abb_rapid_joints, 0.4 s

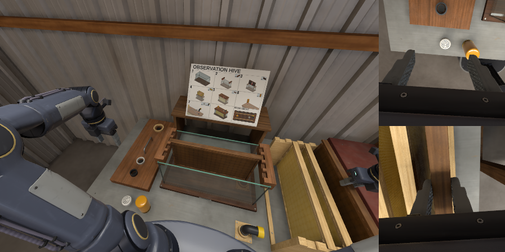R joints 41 29 -1 77 -8 52 -40, 454 -564 296, 20 0 -98, 0 -100 0, 25. L joints 45 6 19 96 -21 70 -21, 361 449 403, 0 1 -100, 0 -100 -1, 74. Torso joints 574. Base. Camera 52 18 891, 69 16 -71, 23 -97 0
T_ROB_R: MoveAbsJ [41.0,29.0,-0.9,77.0,-7.9,52.0,-40.1], vmax, fine, tool0;
T_ROB_R: g_MoveTo 24.9;
T_ROB_L: MoveAbsJ [45.5,6.1,18.5,95.7,-21.3,70.1,-21.5], vmax, fine, tool0;
T_ROB_L: g_MoveTo 74.1;
Set_torso [574.2];
Set_base [0.0,0.0,0.0];

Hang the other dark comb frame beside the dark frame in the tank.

T_ROB_R: MoveAbsJ [37.9,22.5,-0.7,69.0,-8.2,66.5,-38.7], vmax, fine, tool0;
T_ROB_R: g_MoveTo 0.4;
T_ROB_L: MoveAbsJ [45.5,6.2,18.5,95.8,-21.3,70.0,-21.5], vmax, fine, tool0;
Set_base [-0.1,0.1,0.0];
